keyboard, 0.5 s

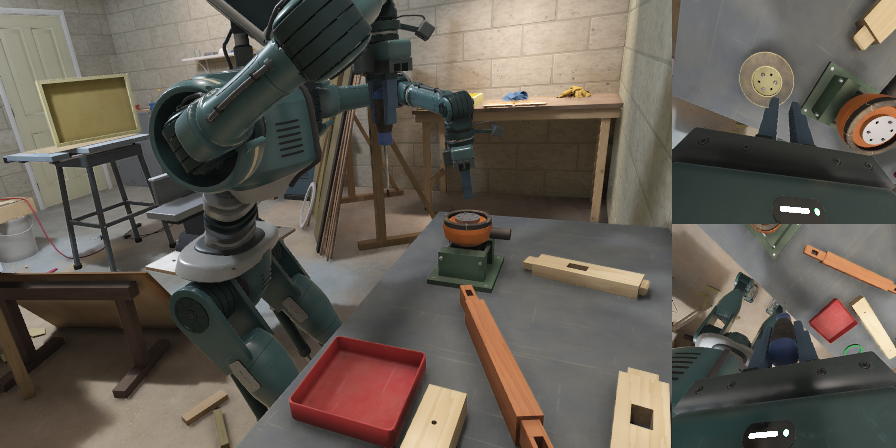R 75 98 788, 0 100 0, 49 0 -87, 28. L 292 328 1031, 13 99 -3, -24 0 -97, 16. Base. Camera 1227, -3 34 94, 100 10 0

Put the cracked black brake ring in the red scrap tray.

R> x27 L> a21 r28 s92 k2 e12 l8
